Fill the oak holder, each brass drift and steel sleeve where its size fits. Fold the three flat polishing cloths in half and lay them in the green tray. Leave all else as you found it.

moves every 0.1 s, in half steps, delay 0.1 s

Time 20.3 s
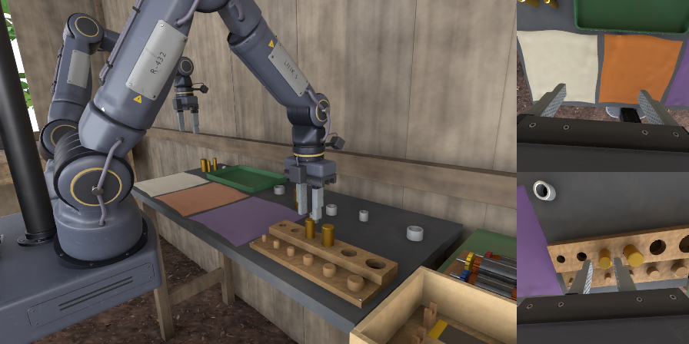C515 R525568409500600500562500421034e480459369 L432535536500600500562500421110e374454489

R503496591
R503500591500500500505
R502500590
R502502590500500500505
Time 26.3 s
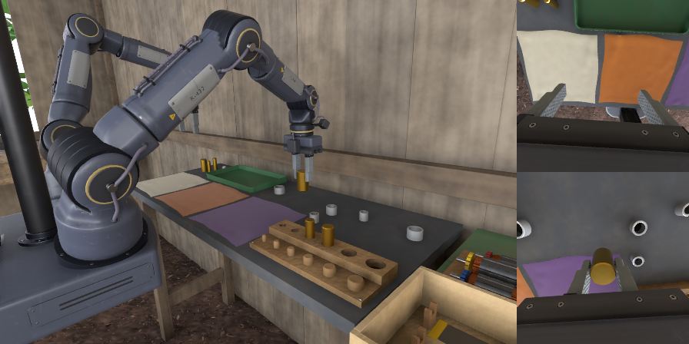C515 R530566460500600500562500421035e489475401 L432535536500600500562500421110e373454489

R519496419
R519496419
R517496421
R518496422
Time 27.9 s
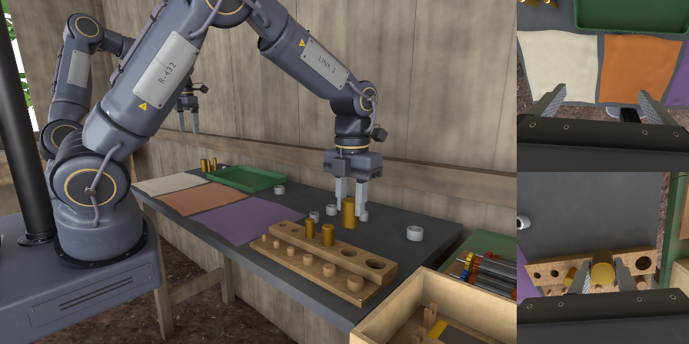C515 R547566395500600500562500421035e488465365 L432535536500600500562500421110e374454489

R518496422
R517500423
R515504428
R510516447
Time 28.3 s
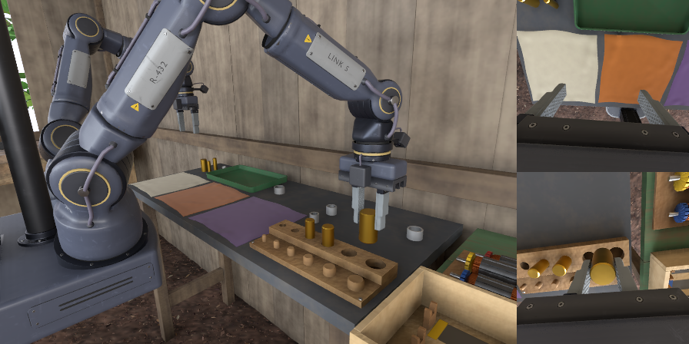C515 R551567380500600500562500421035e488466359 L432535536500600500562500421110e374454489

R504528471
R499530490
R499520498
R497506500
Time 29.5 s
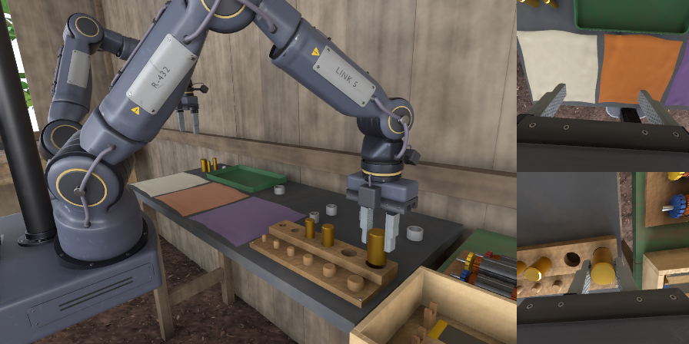C515 R552574376500600500562500421035e491469358 L432535536500600500562500421110e374454489

hold
hold
R497496497
R497498497
R496502498
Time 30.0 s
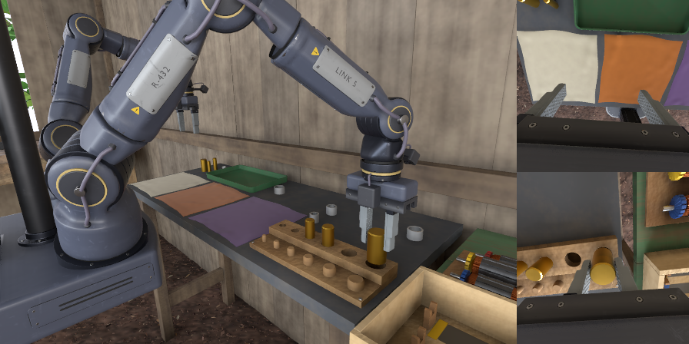C515 R552574376500600500562500421035e491469358 L432535536500600500562500421110e374454489

R496506498
R497506500
R497506500
R498506501
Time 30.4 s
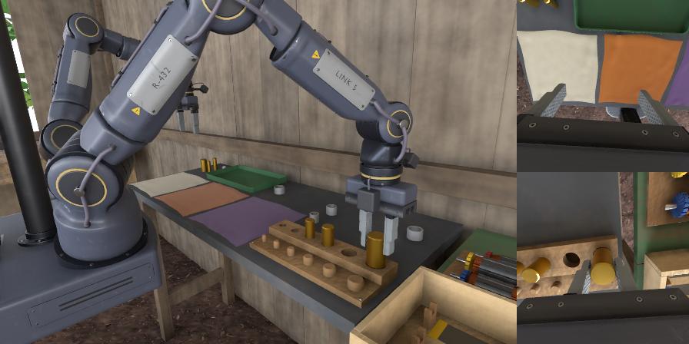C515 R551576376500600500562500421035e491470359 L432535536500600500562500421110e374454489

R499506498
R499506498
R499506498
R497506500
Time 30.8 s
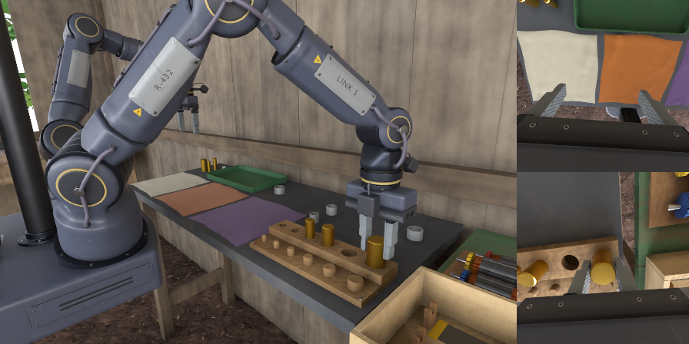C515 R551578376500600500562500421035e492471359 L432535536500600500562500421110e374454489

R497504500
hold
R497498500
hold
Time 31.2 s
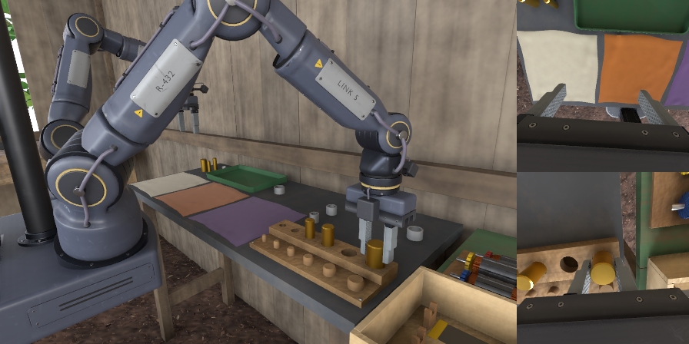C515 R551580376500600500562500421035e493471359 L432535536500600500562500421110e374454489

hold
R497500500500500500513
hold
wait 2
R499498498
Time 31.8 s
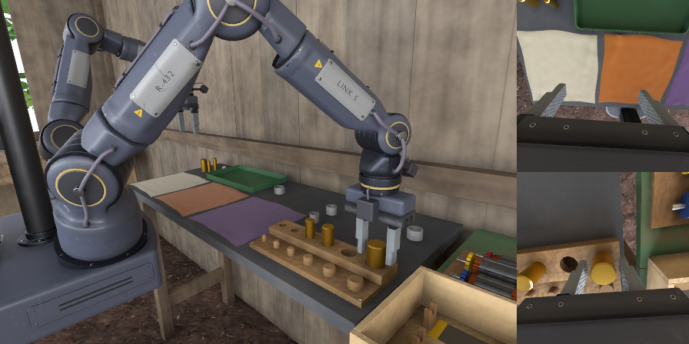C515 R551580376500600500562500421048e493471359 L432535536500600500562500421110e374454489

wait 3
R498482501
R498462501
R504442505
R512436511502500499500
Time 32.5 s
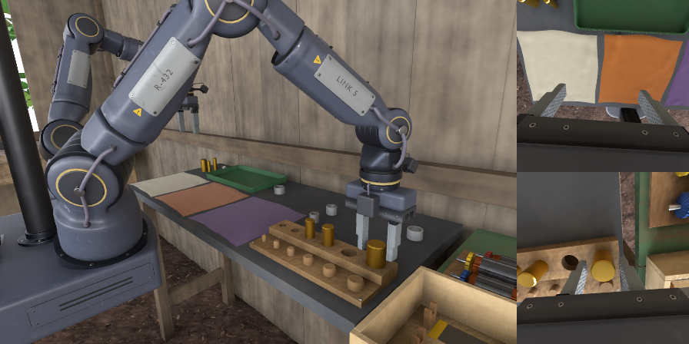C515 R551575376500600500562500421048e490469359 L432535536500600500562500421110e374454489

R533456533503500497500
R553484554503500495503
R564502567505500493500
R566506567506500492504
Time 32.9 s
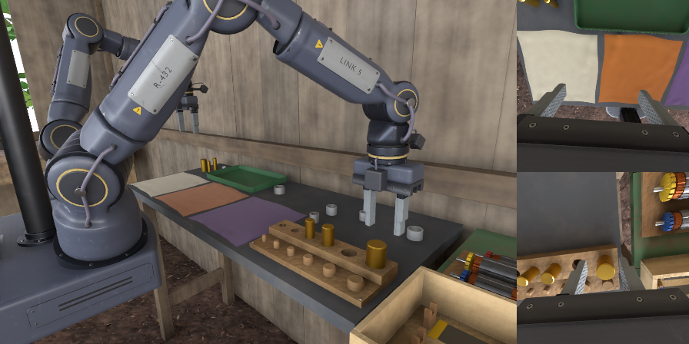C515 R560568384502600501562500421048e494472363 L432535536500600500562500421110e374454489

R567504564508500491500
R567506564508500491500
R567504564508500491500
R565508565505500491500
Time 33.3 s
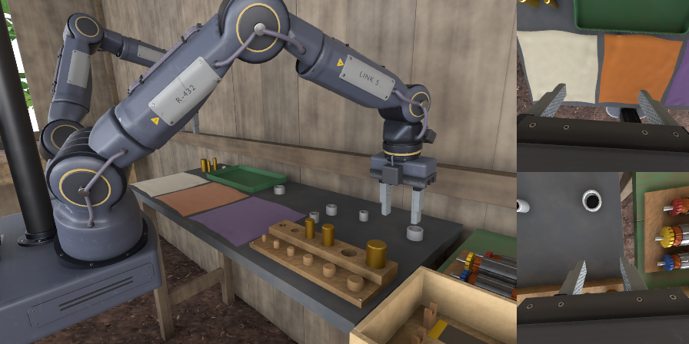C515 R574569398508599507562500421052e502482370 L432535536500600500562500421110e374454489

R564514564505500491500
R557526559506500492503
R539536540
R521544522
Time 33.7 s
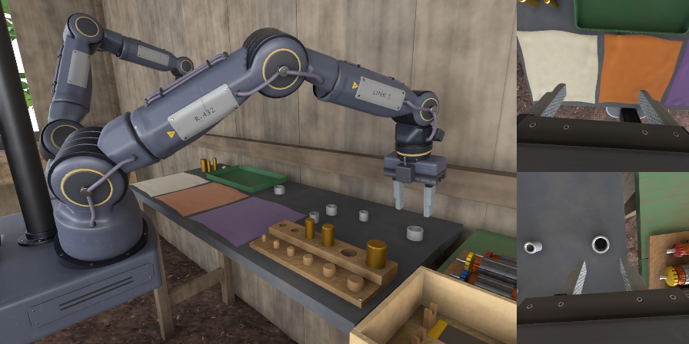C515 R586574411513599511562501421052e508495379 L432535536500600500562500421110e373454489

R508536506
R503526500
R499512498
hold
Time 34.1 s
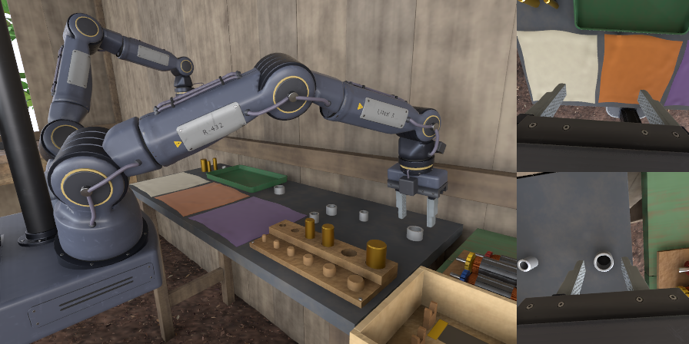C515 R588581412513599511562500421055e510500380 L432535536500600500562500421110e373454489

hold
hold
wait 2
R499504498
R499512498
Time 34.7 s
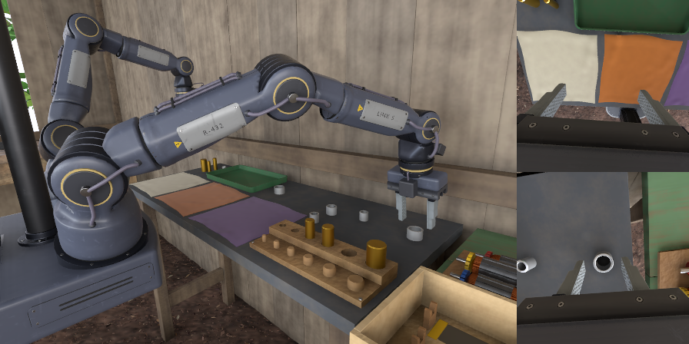C515 R588581412513598511562500421055e510500380 L432535536500600500562500421110e373454489

R497522500
R497526500
R497526497
R499522498
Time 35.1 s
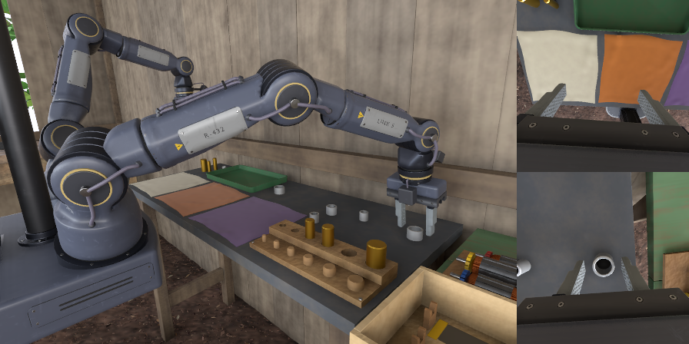C515 R588587412513599511562500421055e511503380 L432535536500600500562500421110e374454489

R497516500
R497508500
R499502498
hold
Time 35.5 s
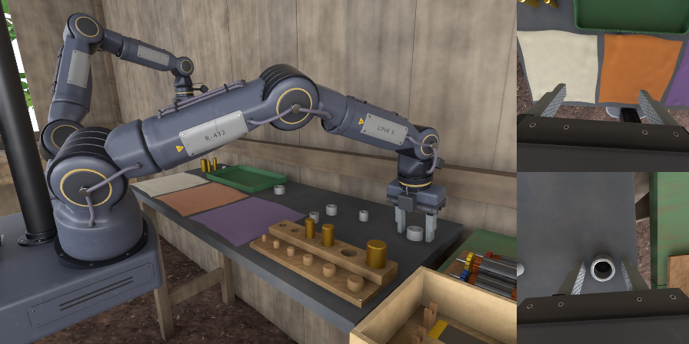C515 R588589412513599511562500421055e511504380 L432535536500600500562500421110e373454489

hold
hold
R497498500500500500495
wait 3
R497498500499500498495
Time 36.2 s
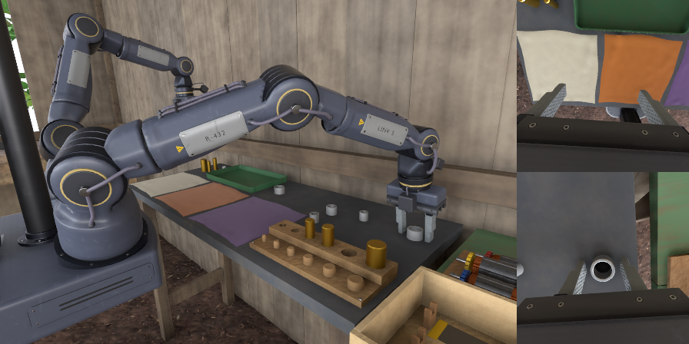C515 R588589412513599511562500421050e511504380 L432535536500600500562500421110e373454489

hold
R499496498500500500495
hold
R499498498500500500495
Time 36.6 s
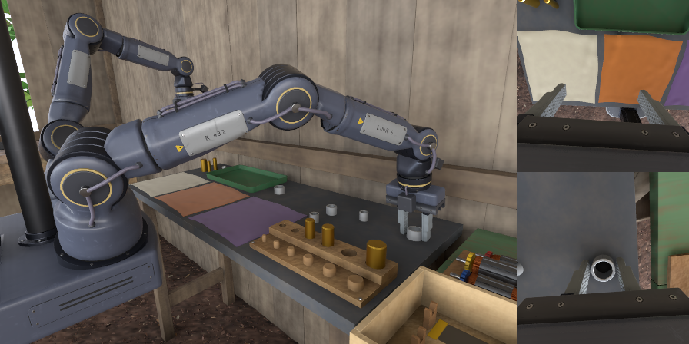C515 R588589412513599510562500421040e511504380 L432535536500600500562500421110e373454489

hold
R497498500500500500495
hold
hold
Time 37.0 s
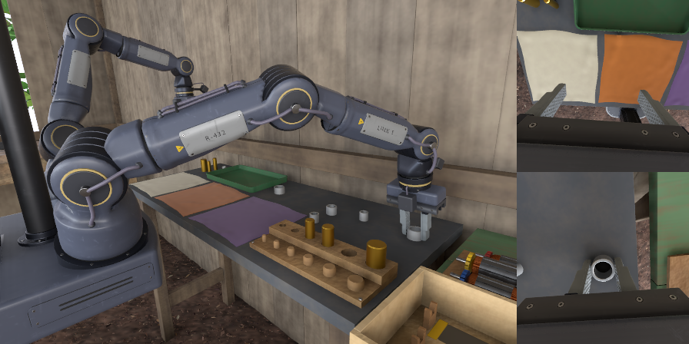C515 R588589412513599510562500421033e511504381 L432535536500600500562500421110e373454489

hold
R497498500502500499495
hold
hold
hold
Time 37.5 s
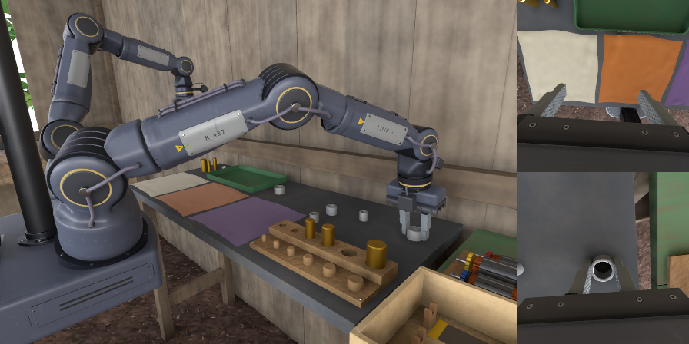C515 R588589412514598511562500421033e511503380 L432535536500600500562500421110e373454489

R499484498
R499468498
R497448500
R497438500
R497426500
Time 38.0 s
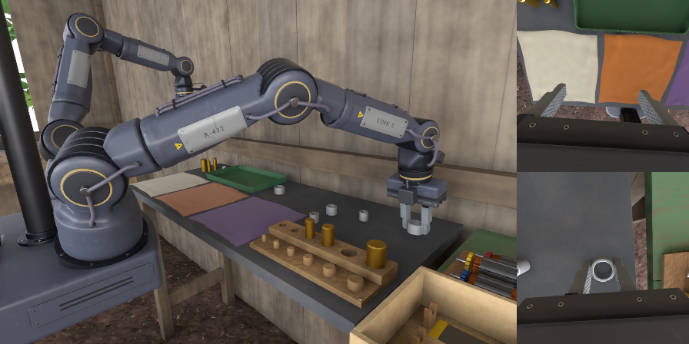C515 R588582412514598511562500421033e510499380 L432535536500600500562500421110e373454489

R492426496
R472440485
R452462470e474434462
R440480462
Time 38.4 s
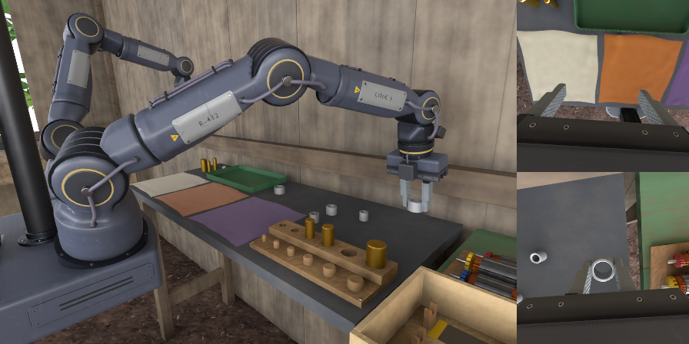C515 R585569410514598511562500421033e505488375 L432535536500600500562500421110e373454489

R433492460
R431498461
R430498460
R431498458
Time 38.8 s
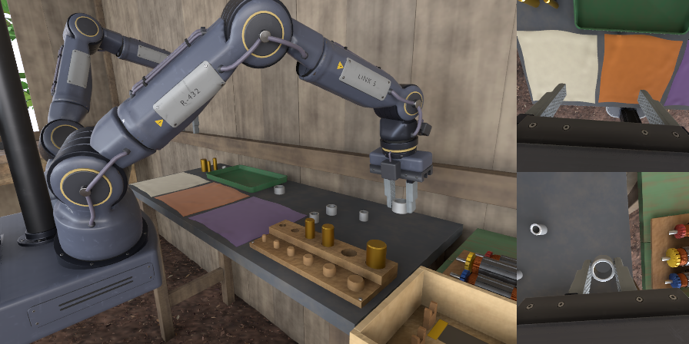C515 R571568402514598511562500421033e497475367 L432535536500600500562500421110e374454489

R431498458
R433498460
R431498458
R431498458
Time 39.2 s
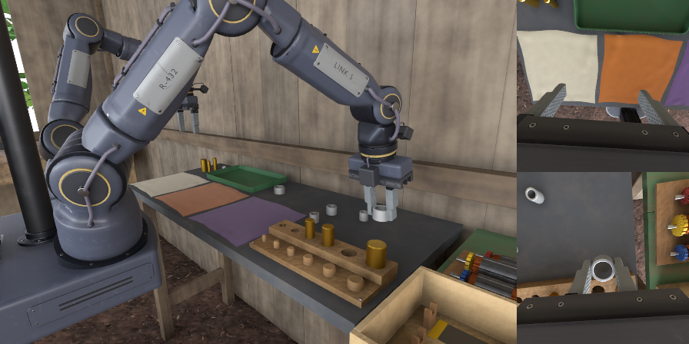C515 R558568394514598511562500421033e488466360 L432535536500600500562500421110e374454489

R431498461
R431498461
R431498458
R431498458
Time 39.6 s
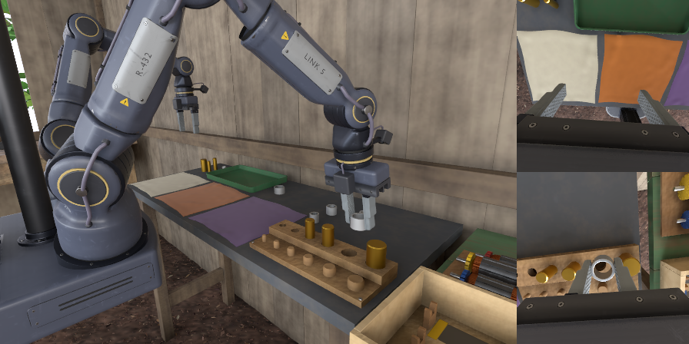C515 R544568385514598511562500421033e478459355 L432535536500600500562500421110e374454489

R434502461
R445522468
R461542478
R478550487498500501500
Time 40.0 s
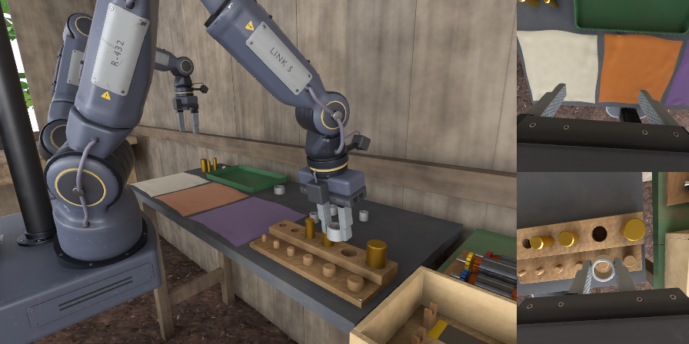C515 R532571378514598511562500421033e474457352 L432535536500600500562500421110e374454489

R491546495
R499534498
R499522498
R499510498
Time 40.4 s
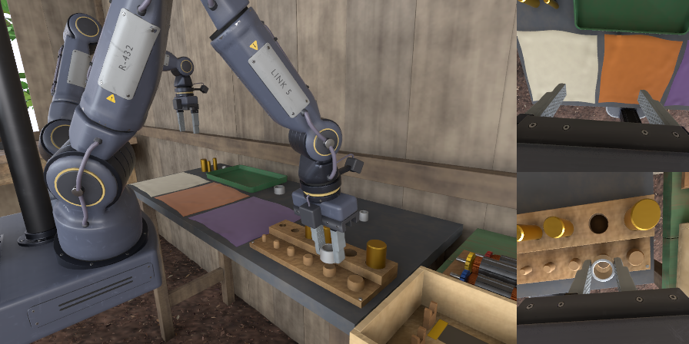C515 R530580377513599510562500421033e478460353 L432535536500600500562500421110e374454489

hold
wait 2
R498500501
R498504501
R498506501
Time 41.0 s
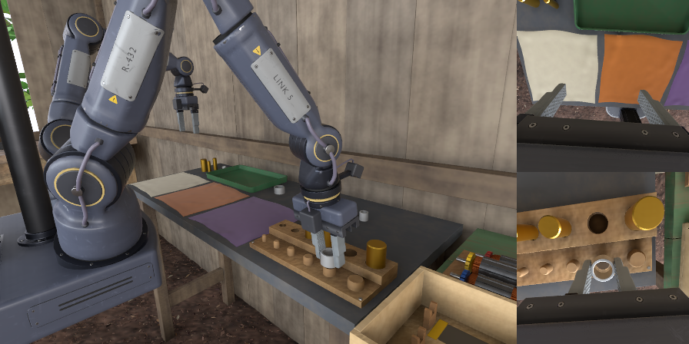C515 R530581377514599510562500421033e479460353 L432535536500600500562500421110e374454489

R499508498
R499510498
R499510498
R497510500
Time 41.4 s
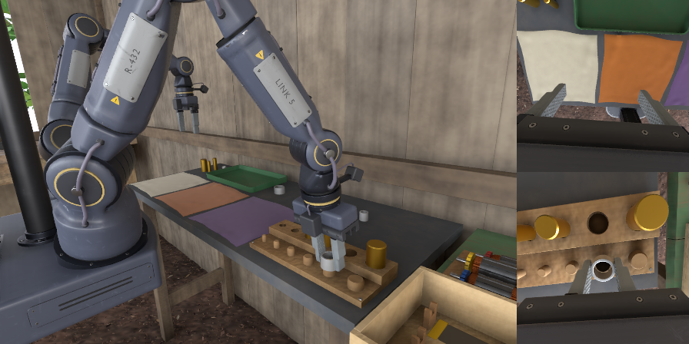C515 R530583377514599510562500421033e481461353 L432535536500600500562500421110e374454489

R497512500
R497510500
R500506500
R500504500
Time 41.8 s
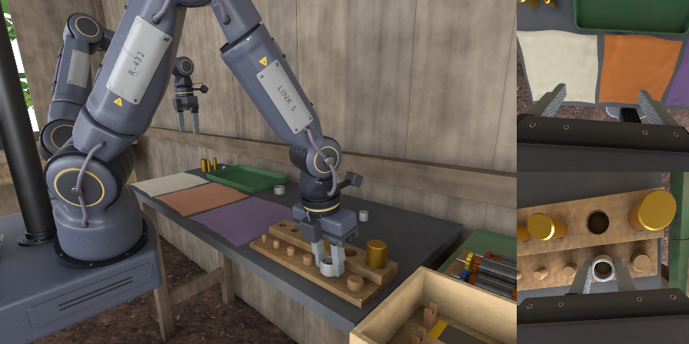C515 R530586377514599510562500421033e482462354 L432535536500600500562500421110e374454489

hold
hold
hold
R497500500500500500511
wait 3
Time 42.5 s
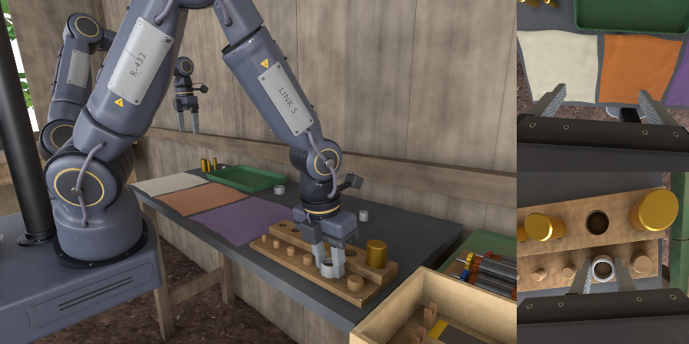C515 R530586377514599510562500421037e483463354 L432535536500600500562500421110e374454489

hold
R499498498
hold
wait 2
R500482500
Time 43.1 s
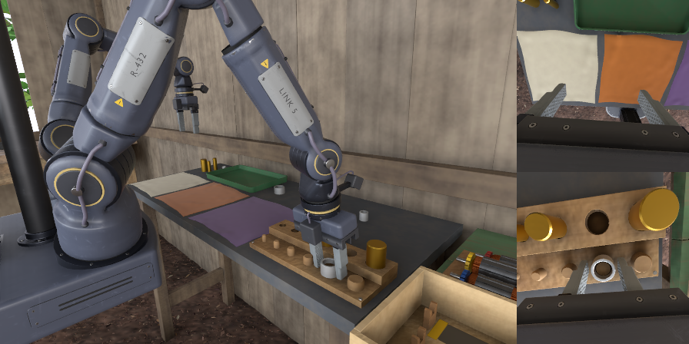C515 R530586377513599510562500421044e483463354 L432535536500600500562500421110e374454489

R500464500
R498442501
R497430503
R502426514
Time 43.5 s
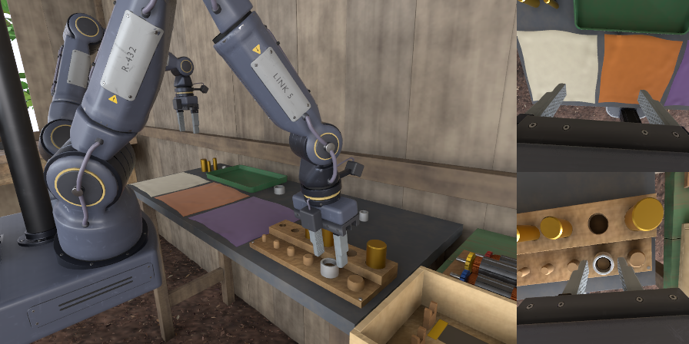C515 R530576377514599510562500421044e476458352 L432535536500600500562500421110e374454489

R507434530
R515462555
R519486576
R521502587
